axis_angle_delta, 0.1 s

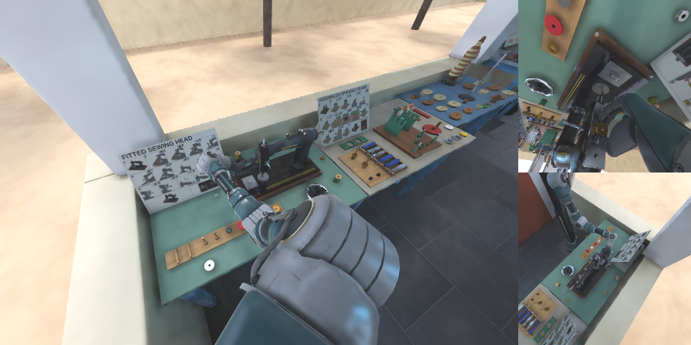R 424 -530 186, -50 -87 0, 19 -11 -97, 25, tips 15 25 124, 24 66 125, 6 65 125, -10 40 66, -21 39 60. Base. Head -57 50. Camera 96 -69 796, 35 -53 -77, -84 -55 0

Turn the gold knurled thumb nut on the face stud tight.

position: 0.0 0.0 0.0; rotation: -0.50 -0.86 0.00 21.0; gripper: 2.3; thumb: 0.0 -0.2 0.0; index: 0.0 -0.5 0.0; middle: 0.0 -0.4 0.0; ring: 0.0 0.0 0.0; little: 0.0 0.0 0.0
base: 0.0 0.0 0.0
